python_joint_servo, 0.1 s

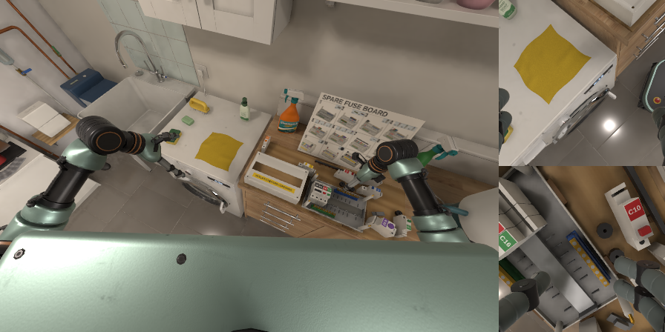R joints -3 44 106 44 -99 68, 402 -420 122, 0 -1 -100, 55 -84 0, 58, tips 0 -38 145, 12 38 146, -12 37 146. L joints -3 51 131 62 -83 50, 438 270 257, 35 -32 -88, -92 -32 -25, 126, tips 0 75 145, 12 -74 147, -12 -74 147. Torso joints 926. Base. Camera 118 1 760, 49 1 -87, 3 -100 0
right.servo_j([-0.055, 0.761, 1.852, 0.764, -1.721, 1.188])
right.gripper.move(0.058)
right.move_thumb(0.000, -0.038, 0.145)
right.move_index(0.012, 0.038, 0.146)
right.move_middle(-0.012, 0.037, 0.146)
left.servo_j([-0.054, 0.897, 2.278, 1.074, -1.453, 0.864])
left.gripper.move(0.126)
left.move_thumb(0.000, 0.075, 0.145)
left.move_index(0.012, -0.074, 0.147)
left.move_middle(-0.012, -0.074, 0.147)
torso.move(0.926)
base.move(0.000, 0.000, 0.000)

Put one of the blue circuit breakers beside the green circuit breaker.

right.servo_j([0.025, 0.845, 1.648, 0.841, -1.642, 1.418])
right.move_thumb(0.000, -0.037, 0.145)
right.move_index(0.012, 0.037, 0.146)
left.servo_j([-0.055, 0.900, 2.278, 1.076, -1.450, 0.865])
